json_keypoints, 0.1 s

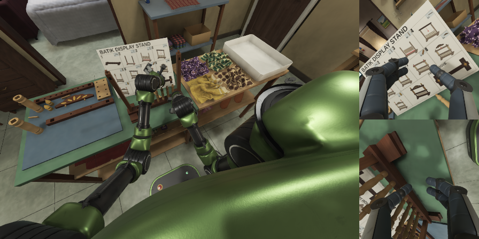R 495 -174 67, 38 9 -92, -87 38 -32, 28, tips 0 -23 145, 12 22 147, -12 22 147. L 693 -152 195, 96 -16 -24, -29 -68 -68, 44, tips 0 31 145, 12 -30 146, -12 -30 146. Base. Head -26 61. Camera 92 -30 673, 43 -21 -88, -43 -90 0
{"right": {"points": [449.1, -185.2, 177.5, 516.1, -183.0, 75.1, 474.3, -164.8, 59.5], "thumb": [0.0, -23.1, 145.4], "index": [11.5, 22.1, 146.7], "middle": [-11.5, 22.4, 146.9]}, "left": {"points": [578.1, -132.8, 223.8, 683.8, -173.7, 173.1, 702.0, -130.6, 216.3], "thumb": [0.0, 30.8, 145.1], "index": [11.5, -29.7, 146.4], "middle": [-11.5, -30.2, 146.2]}, "base": [0.0, 0.0, 0.000], "head": [-0.449, 1.067]}

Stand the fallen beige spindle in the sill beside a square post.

{"right": {"points": [449.1, -184.9, 177.4, 516.4, -182.9, 75.1, 474.1, -164.4, 59.3], "thumb": [0.0, -23.3, 145.4], "index": [11.5, 22.3, 146.7], "middle": [-11.5, 22.5, 146.8]}, "left": {"points": [593.8, -139.5, 227.0, 688.8, -175.1, 155.5, 708.8, -121.4, 183.7], "thumb": [0.0, 30.5, 145.1], "index": [11.5, -29.4, 146.4], "middle": [-11.5, -29.8, 146.2]}, "head": [-0.447, 1.067]}
